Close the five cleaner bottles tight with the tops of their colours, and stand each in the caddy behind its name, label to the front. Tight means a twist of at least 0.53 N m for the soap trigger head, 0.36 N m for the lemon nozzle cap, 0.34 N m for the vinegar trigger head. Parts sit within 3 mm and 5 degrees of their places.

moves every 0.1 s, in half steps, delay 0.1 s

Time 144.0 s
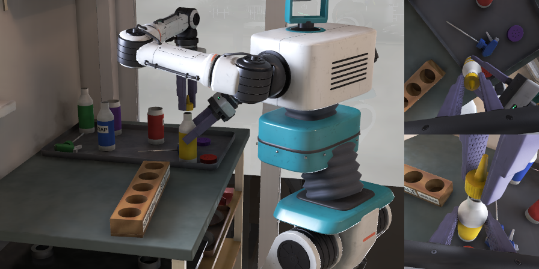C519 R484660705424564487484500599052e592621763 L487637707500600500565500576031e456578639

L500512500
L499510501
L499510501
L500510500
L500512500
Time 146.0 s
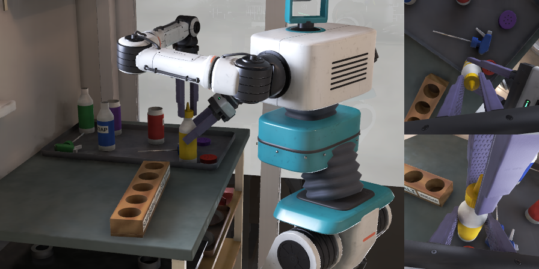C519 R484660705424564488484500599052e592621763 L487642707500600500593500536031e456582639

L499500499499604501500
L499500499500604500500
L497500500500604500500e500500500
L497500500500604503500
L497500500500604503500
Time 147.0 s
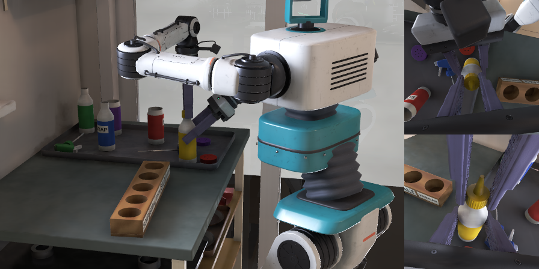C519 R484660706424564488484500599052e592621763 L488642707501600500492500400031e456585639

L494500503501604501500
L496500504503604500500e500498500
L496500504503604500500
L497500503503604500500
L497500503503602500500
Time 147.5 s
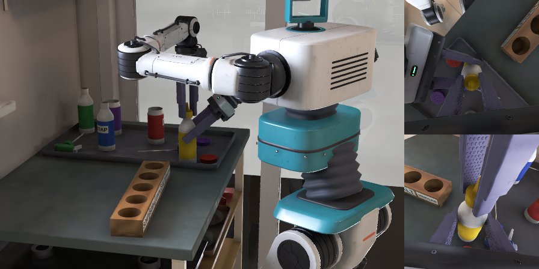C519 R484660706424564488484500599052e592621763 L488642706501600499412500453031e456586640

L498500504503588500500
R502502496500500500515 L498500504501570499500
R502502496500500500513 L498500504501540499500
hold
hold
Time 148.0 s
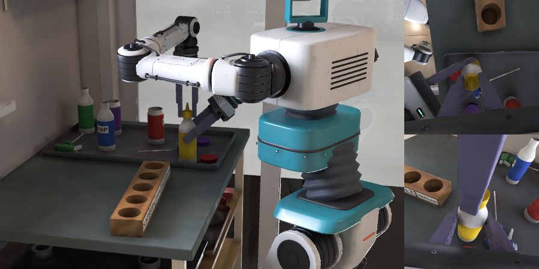C519 R484660706424564488485500599052e592621763 L487642706500600499401500514031e456587640

hold
hold
L500500500500496500500
L500498500500470500500e501490501
Re497492503 L500498500500440500500
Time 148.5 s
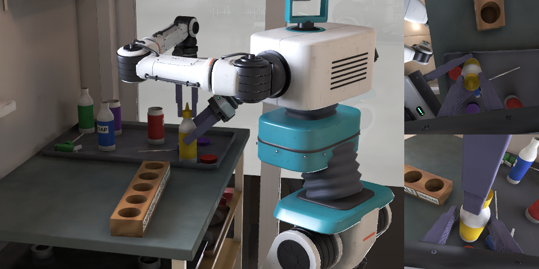C519 R484660705424564488484500599065e592621763 L487642707501600500401501512031e456587640

L500498500500418500500
L500498500500402500500
L500500500500396500500
L500500500500394500500
L500500500500394500500e501490501
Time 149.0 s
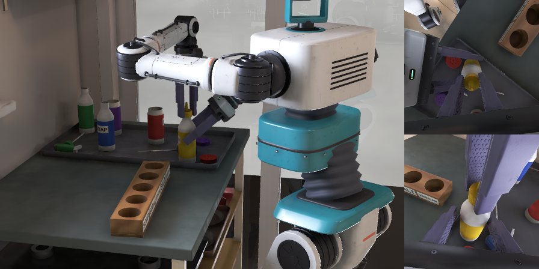C519 R484660705424564488484500599065e592620763 L487642707501600500429501430031e456586639

L500500500499394501500
L500500500500394500500
L501500501500394500500
L500500500500394500500e501492501
L501500499500394500500
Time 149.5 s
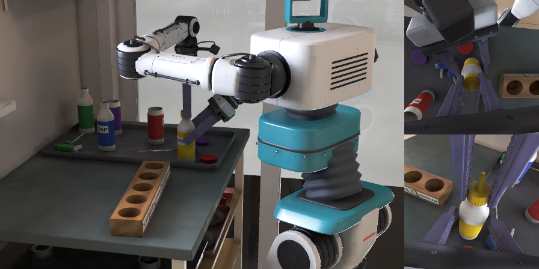C519 R484660705424564488484500599065e592620763 L487642707500600500523500403031e456584639

L501500499500394500500
L500500500500394500500
L499500501500394500500e501492501
L500500500500394500500
L500498500500394500500
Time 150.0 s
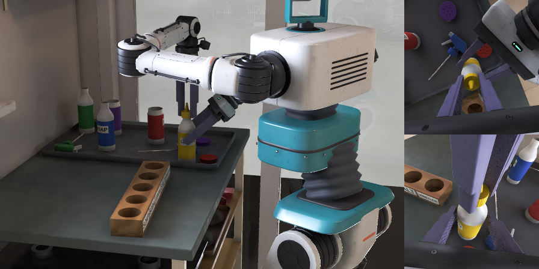C519 R484660706424564488484500599065e592620763 L487642707499600500595501468031e456583639

L500500500499394499500e503488503
L500500500499392499500
L500500500500392500500
L500500500501394501500
L500500500500394500500e500490497
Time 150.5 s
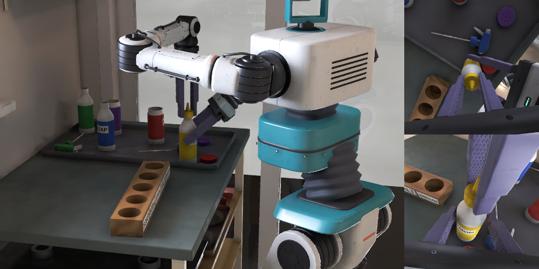C519 R484660705424564488484500599065e592620763 L487642707499600499576501565031e456581639

L500498500501394499500
L500500500500394500500
L500500500500394500500
L500500500500396500500e500490497
L500500500500410500500
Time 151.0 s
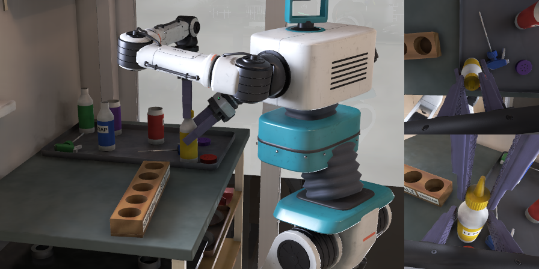C519 R484660706424564488484500599065e592620763 L487642707500600499485501599031e456579639

R500500500500500500476 L500502500500428500500
L500502500500458500500
hold
hold
hold
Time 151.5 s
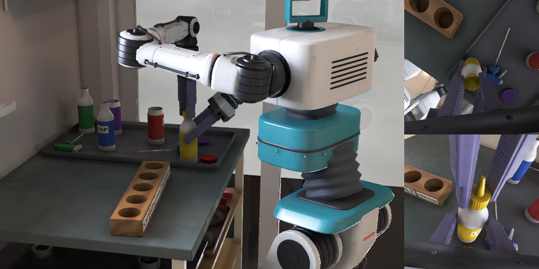C519 R484660706424564488484500599052e592620763 L487642707500600499444501583031e456578639

hold
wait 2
L501500501503530500500
L501502501503562500500
L501502501500584500500e500502500
R500500497 L499500501500600500500
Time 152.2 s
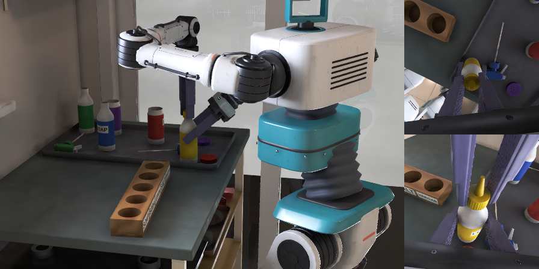C519 R484660706424564488484500599052e592621763 L487642707500600499472501596031e456579639

L500500500500606500500
L500502500500606500500
L500502500500606500500e499504499
L500502500500606500500
L499500499500606500500
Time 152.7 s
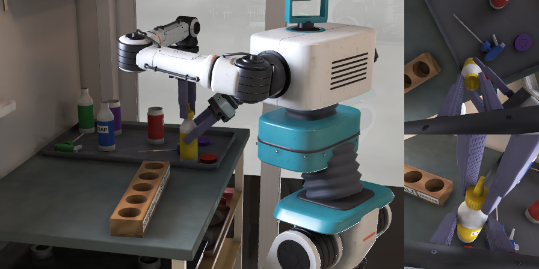C519 R484660705424564488484500599052e592621763 L487643707500600499558501581031e456581639

L499500499501606501500
L497500500500606503500
L497502500500608503500e500500500
L497502500500608503500
L496500498500606503500
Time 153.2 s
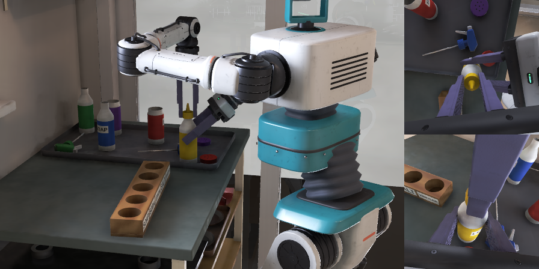C519 R484660705424564488484500599052e591620763 L488643707500600500598500482031e456583639

L496500498500606503500
L494500500500606503500
L494500500500606503500e500500500
L494500500501606504500
L493500501503606503500
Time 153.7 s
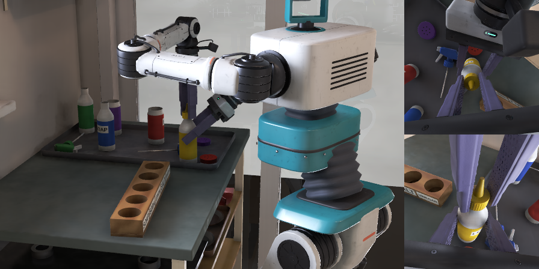C519 R484660705424564488484500599052e591620763 L488643707501600500536499407031e456585640

L493502501503606503500
L493500501503606503500e500500500
L493500501503606503500
L494500503503606503500
L494500503503606503500e500500500
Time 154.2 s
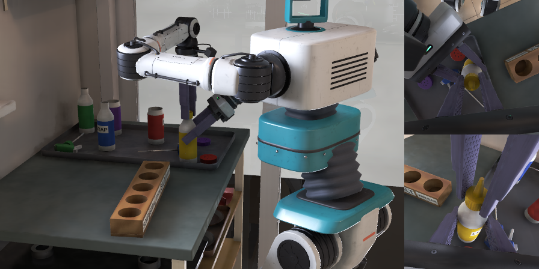C519 R484660706424564488485500599052e592620763 L488643706501600499439500421031e456587640

L494500503503606503500
L496500504501602501500
L496500504501590501500
R503500494500496500500 L497500503501574501500
L497500503501546501500
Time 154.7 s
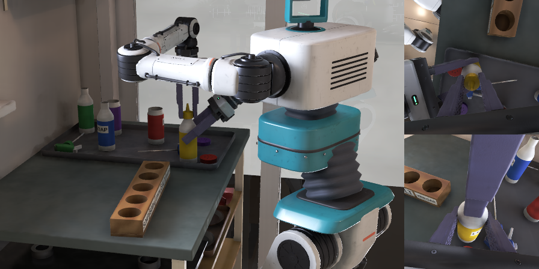C519 R484660706424564490487500599052e592621763 L488643707501600499400501500031e456588640

L499500501e499492496
L500500500501510501500
hold
R502500493500490500522 L499500501
hold
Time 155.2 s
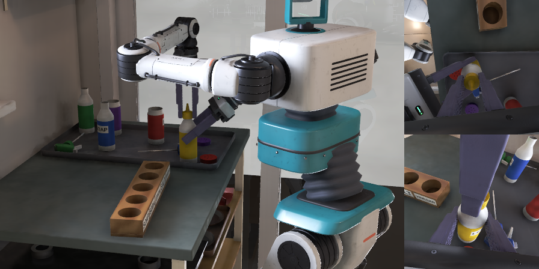C519 R484660706423564491488500599052e591622763 L487643707501600499401501510031e456587640

hold
hold
R501500501
hold
hold
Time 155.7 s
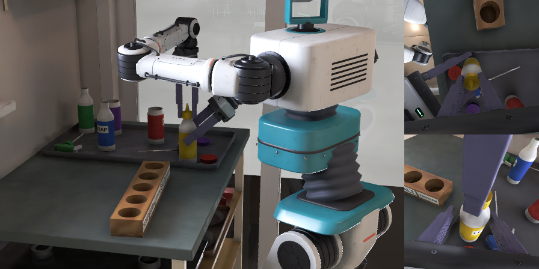C519 R484660705424564488484500599074e592621763 L487643707500600500401500514031e456587640

hold
R513486502 L500482500
R528468504 L500458500500498500500
R549444509 L500424494500488500500
R560420510 L495406486500472500500e503436489
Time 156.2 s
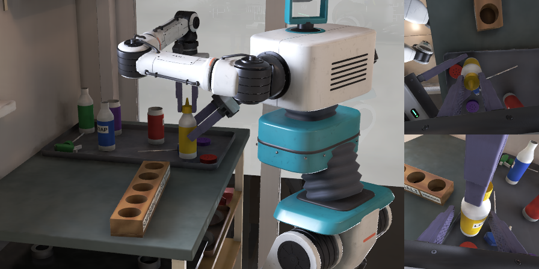C519 R490653707424563487484500599074e597617766 L487634706500600500400500510031e456582640

R539400507501502499500 L487424468500440500500e497432467
R505388506503502497500 L482458451499410499500e489458450
R479382503504502496500 L477484445499398499500e485482446
R467378506506502495500 L478496447497396500500e485490446
R468380521507502493500 L481500447499396501500e488488443
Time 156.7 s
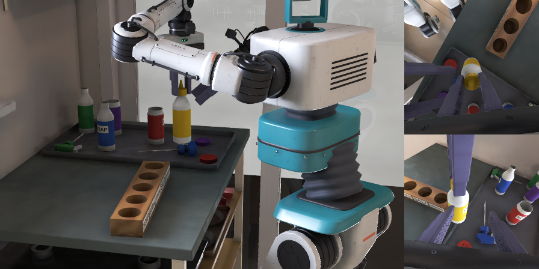C519 R491622709425566491486497599074e591597769 L482622694501600500424500435031e453572627

R474386540509504495500 L483502445499396501500
R483394562512506495500 L481500447499396499500
R492404580514506492500 L478502447499396499500
R500416595516506491500 L478502447497396500500e497492440
R505426604517508489500 L481500447497396500500e501488439
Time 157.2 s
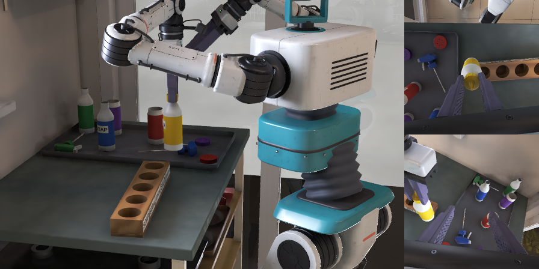C519 R488594727430572502489486598074e588578768 L477623679501600500514500401031e451570610

R509430611519508491500 L481500447499396501500
R509432611519508491500 L480502445499396501500
R509432611519508491500 L478500447499396499500
R509432611519508491500 L480500445499398499500e510500440
R508434612519510491500 L480500445497398500500
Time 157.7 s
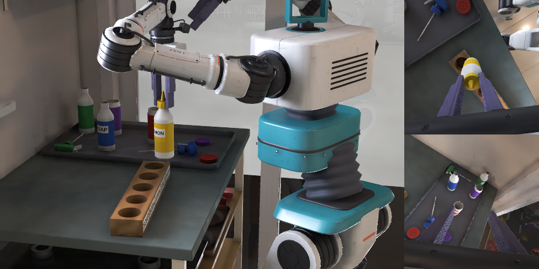C519 R491575758438576519493471595074e590567765 L471623664501600500591500458031e453570593

R505444612519510491500 L481500447497396500500
R497492600520510492500e493484493 L481502447499396501500
R487544580519508494500e501510504 L480502448500396500500
R477588540513506496500 L480500448499396499500
R475612499 L480500445497396500500
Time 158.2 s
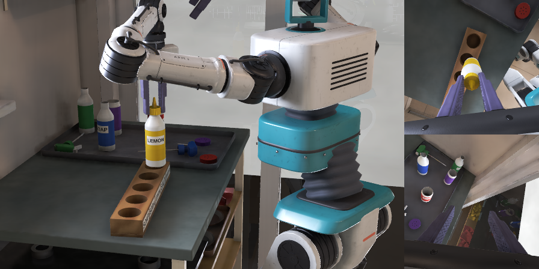C519 R489578780446577534497458590074e589566765 L465623649501600500584499554031e457574577

R475618482 L480502445497396500500
R478610479500500500500 L481502447499398501500e522518453
R484582482 L481510450499404501500e525516453
R489550488 L482518457500416500500e522524461
R495524494 L490522474500450500500
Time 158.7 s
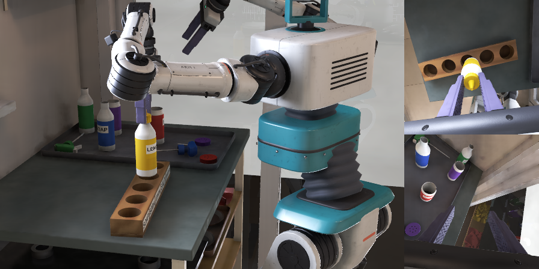C519 R484603776446576535498457590074e589578768 L460626635501600500507500600031e463580564

L498522491499482501500
L500512500
hold
hold
L500500500
hold
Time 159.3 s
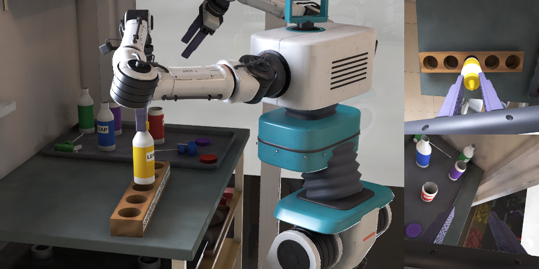C519 R484604776446576535497457590074e589579768 L459629634500600499499501600031e463582563

L499504499501494499500
L496510498501484499500
L493514498501484501500
L497516500501492501500
L500518500
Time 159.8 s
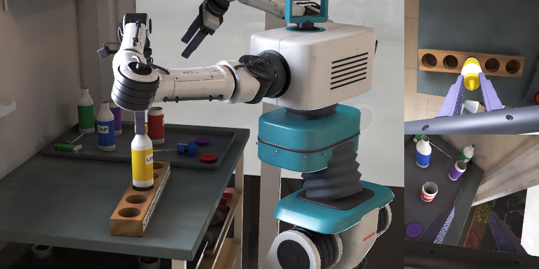C519 R484604776446576535497457590074e589579768 L459632634500600500489500599031e464583561

L500518500
L500514500
hold
hold
hold
L500506500
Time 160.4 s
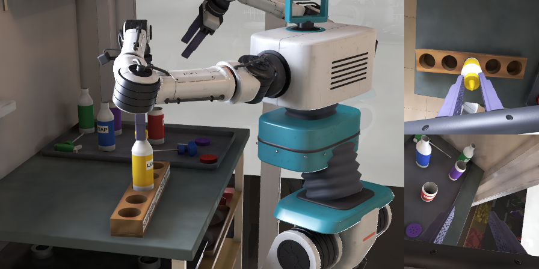C519 R484604776446576535497457590074e589579768 L459634634500600500489500599031e464584561

L500514500
L500526500
L500534500
L500528500
L500518500500500500515
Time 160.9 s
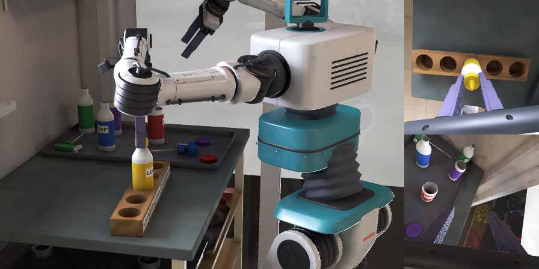C519 R484604776446577535497457590074e589579768 L459641634500600500489500599031e465586560

L500508500
hold
hold
hold
hold
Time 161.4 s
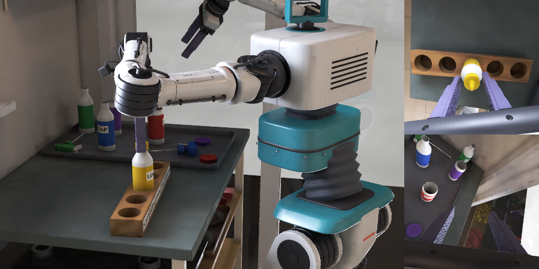C519 R484604776446576535497457590074e589579768 L459642634500600500489500599046e465586560

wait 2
R502514490497500497523 L500484500
R505534476495500494500 L498466504501502501528
R508562455489498491500 L489454529507510505500
R511584438484498488500e489524500 L478454558514520509500
R514598430481498485500e485528498 L466476588521530514500
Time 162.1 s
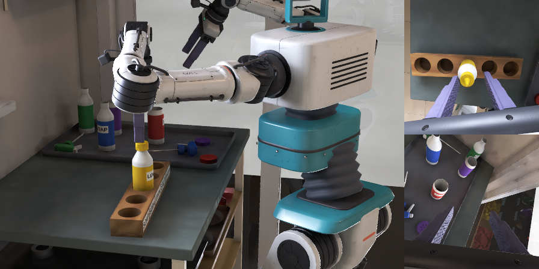C519 R485617766451582528494465593097e588583768 L456633641497600506497494600074e463583563

R515602424481498482500e480534496 L458500611526538520500
R516602423481498482500e479538495 L455512620529542525500
R516602423479498484500e480540493 L456512621528544528500e481492536
R516602423479498484500 L456510621528542531500e483490537
R515600424481498485500 L455508623527540535500
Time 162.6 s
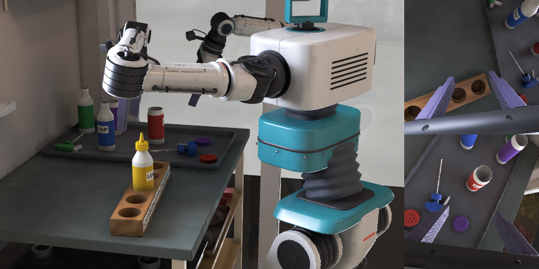C519 R490645745465593511489484598097e582593766 L445635673482592534539474589074e457579575

R515596427481498485500 L454508621525538536500
R514588433482498484500 L455508620524538538500
R511566450486498488500 L457508618521536541500
R507540469492500494500 L457508618521534543500e482512560
R503520486496500498500 L457512618521532543500e485512563
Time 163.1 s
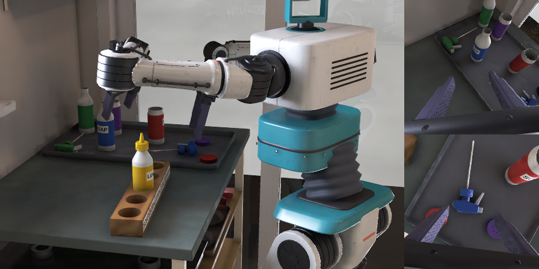C519 R493666729476597497487499599097e577604763 L432637706469573560575480563074e451580591

L460520613519528545500
R500500500 L465542595515522540500
L473562574513518532500
L484560542509510519500
L497544514504504507500
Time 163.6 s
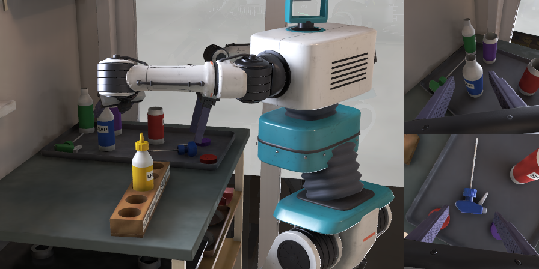C519 R493666729476597497486500599097e577605763 L424648730462554575589499546074e449592607

L500524503
hold
hold
hold
R497510500 L497504503
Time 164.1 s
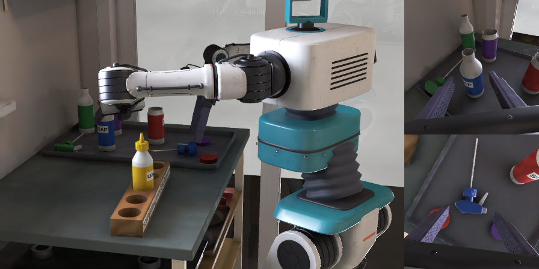C519 R493666729476597497486500599097e577605763 L424651730462553575589500545074e449594607

R494524500 L494508511
R492540497 L488516525
R489550497 L483522535
R489544500500500500500 L481526536e504512543
R493530498 L483524535501498501500e505510541
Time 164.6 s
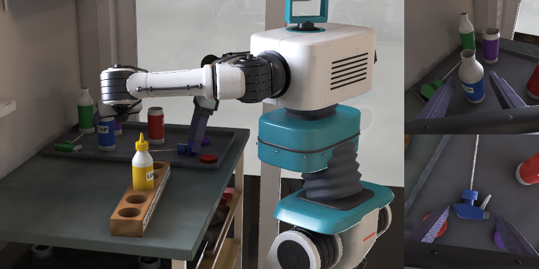C519 R491676728476597496486500599097e576609761 L421655736462554575589499545074e449596612

R496514498 L488518525e504510531
L492510515e502508517
R500498500e499496501 L495504507
Re499490501
hold
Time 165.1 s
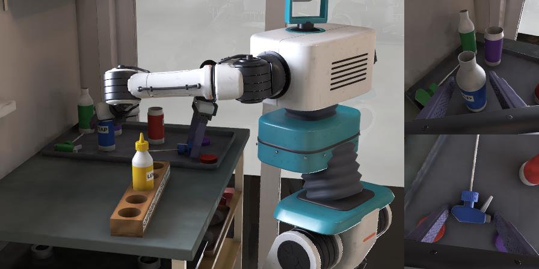C519 R490678728476597497486500599097e575610761 L419659741461553575589500546074e450598620

R500502500500500500469 L500500500500502500466
hold
hold
hold
hold
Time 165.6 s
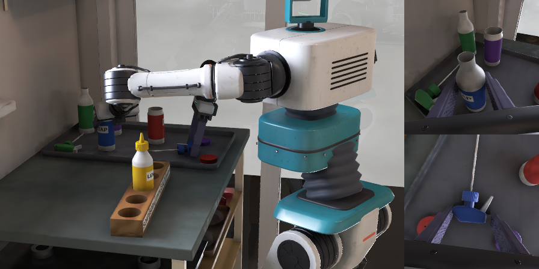C519 R490678728476597497486500599078e575610761 L419659741462553576589500545052e450597620

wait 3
R500484500 L501484499
R500464500 L503466494
R501434501 L511446479
R506412500 L517434465
R508402500 L518444467
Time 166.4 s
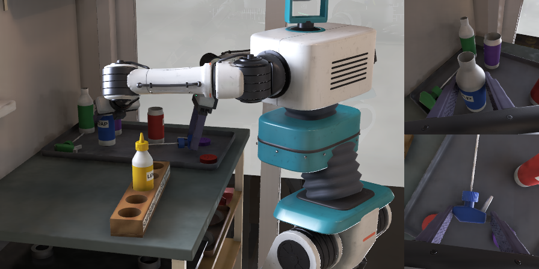C519 R490668729476597497486500599078e575604762 L420650738461553576589500545052e449591614

R510408502 L514464477
R507432502 L506484489
R506456500 L500494497
R503480500
hold
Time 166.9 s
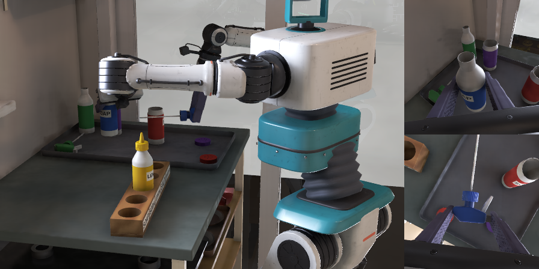C519 R492649729476597497486500599078e575596763 L422643733462553576589500545052e449588610

R500500500
hold
hold
B499500507
B499500518
B500500530
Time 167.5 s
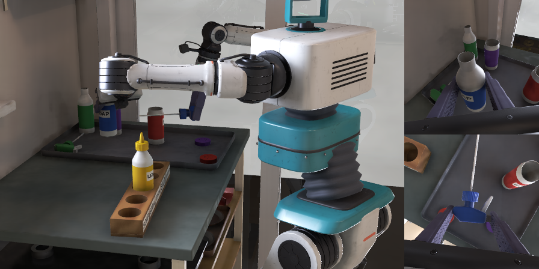C519 R490649727476597496484500599078e572596763 L420643730460553575588500548052e450588606

R499500499 B500500542
R499502499 L499502499 B500500552
R500500497 L499500496500498500500 B500500561
Re501494501 B500500567
R499500499 B500500571
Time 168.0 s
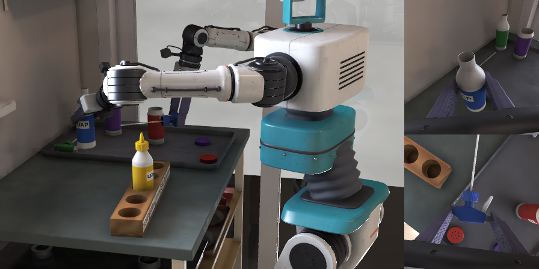C519 R475649706478597491464500593078e547596759 L405643694445553564576500565052e460589580

B500500574
B500500574
B500500572
B500500568
B500500561
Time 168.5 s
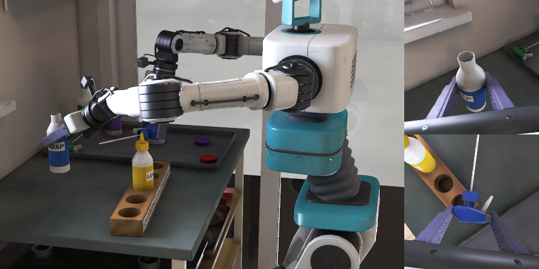C519 R461649675481597485439500579078e516596746 L397643645429553546554500584052e482589550

B500500553
B500500543
R500498503 B500500532
L500500503 B500500520
R500500503 B500500508
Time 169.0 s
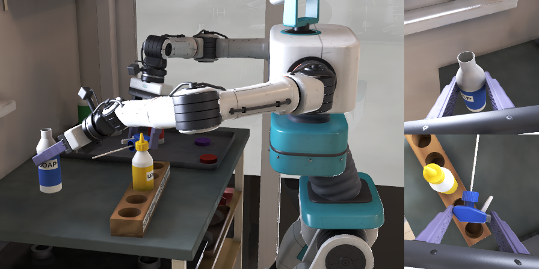C519 R457649657483597483428500569078e501595736 L399643618423553535541500591052e496589537

L498500504
L500500503
hold
hold
hold
hold
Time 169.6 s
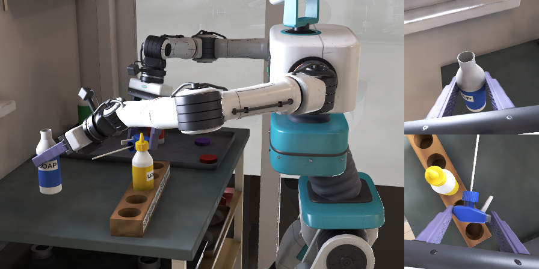C519 R457649657483597482428500569078e501596736 L399643618423553535541500591052e496589537

R497486508501486507500 L501494516497508497500
R491470519502472517500 L503490536495516494500
R486452532503458527500 L509484557493526493500
R484438539506446533500 L513482570493534490500
R481432542510440537500 L516480577493538490500e480460543
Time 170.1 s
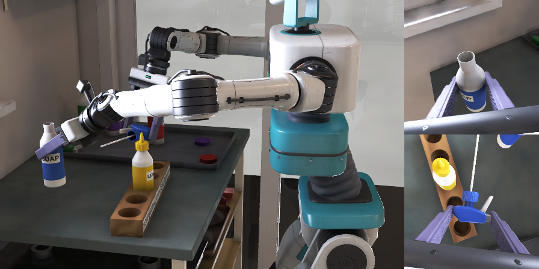C519 R454639664471593478412483544078e505592745 L401640629434559546558501582052e493580543

R478430542514436542500 L525486586496542493500e480494537
R477428540518434546500 L536494592499546496500e479532530
R477424537525430553500 L550508593501548499500e482564522
R475422531531426561500 L564524593506550500500e483572523
R471426521537428564500 L574538584507546502500
